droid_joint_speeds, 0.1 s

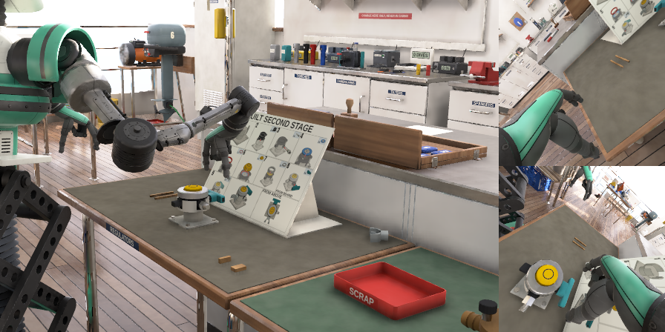R joints -28 44 56 104 93 -97 -71, 277 -508 136, -2 1 -100, 60 80 -1, 59, tips 15 -3 124, 15 97 125, 6 43 74, -10 40 65, -22 39 58. L joints 103 41 -111 128 47 -51 61, 402 -2 135, 1 1 -100, -73 69 0, 92, tips 15 7 124, 24 -101 125, 6 -100 125, -10 -40 66, -21 -39 60. Torso joints 218. Base. Camera -1304 -1129 545, 92 31 -23, 32 -95 1

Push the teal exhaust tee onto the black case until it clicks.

[0.00, 0.00, 0.00, 0.00, 0.00, 0.00, 0.00, 0.39, 0.000, 0.000, 0.000, 0.000, 0.000, 0.000, 0.000, 0.000, 0.000, 0.000, 0.000, 0.000, 0.004, -0.001, 0.014, 0.00, 0.00, 0.00, 0.00, 0.00, 0.00, 0.00, 0.03, 0.000, 0.000, 0.000, 0.000, 0.000, 0.000, 0.000, 0.000, 0.000, 0.000, 0.000, 0.000, 0.000, 0.000, 0.000, 0.000, 0.000, 0.000, 0.00]
